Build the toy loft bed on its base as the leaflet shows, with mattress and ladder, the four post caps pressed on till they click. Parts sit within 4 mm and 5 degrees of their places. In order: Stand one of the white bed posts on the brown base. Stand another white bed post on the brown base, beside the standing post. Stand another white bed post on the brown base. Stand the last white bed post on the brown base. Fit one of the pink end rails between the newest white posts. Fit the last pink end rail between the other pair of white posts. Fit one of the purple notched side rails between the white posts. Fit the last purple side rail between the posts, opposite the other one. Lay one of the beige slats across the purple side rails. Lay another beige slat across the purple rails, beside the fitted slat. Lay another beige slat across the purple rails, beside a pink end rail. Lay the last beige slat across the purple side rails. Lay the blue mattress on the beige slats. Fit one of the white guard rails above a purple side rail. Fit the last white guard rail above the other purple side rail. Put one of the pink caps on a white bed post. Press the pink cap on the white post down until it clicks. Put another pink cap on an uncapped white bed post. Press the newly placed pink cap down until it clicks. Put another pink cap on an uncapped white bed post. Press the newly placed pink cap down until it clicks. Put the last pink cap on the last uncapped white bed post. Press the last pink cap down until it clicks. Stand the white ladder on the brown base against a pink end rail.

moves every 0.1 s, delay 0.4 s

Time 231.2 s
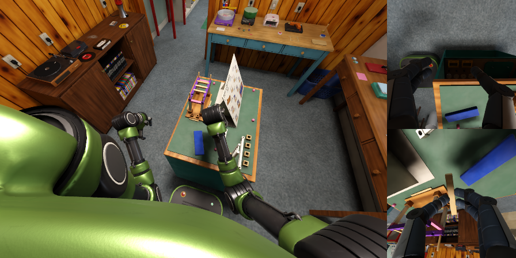C561 R521663361488596526442514420008t500488644i512513646m488514646e544649258 L427678349495600504537498593075t500547646i512455647m488454647e452654255

R482473561498497495500
R481478561498496495500
R481488554499495496500
R482500545499494496500
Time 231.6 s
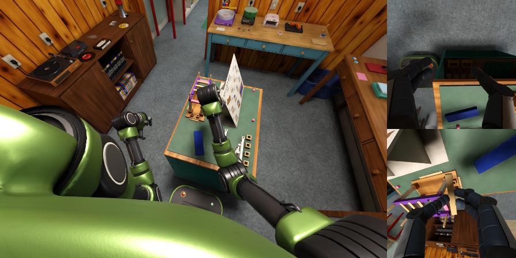C561 R516648378493597525453519414008t500488644i512513646m488514646e538640274 L427678349495600504537498593075t500547646i512455647m488454647e452654255

R484519531500493496500
R486533519501493496500
R490539509502494498500
R494535503502496499500
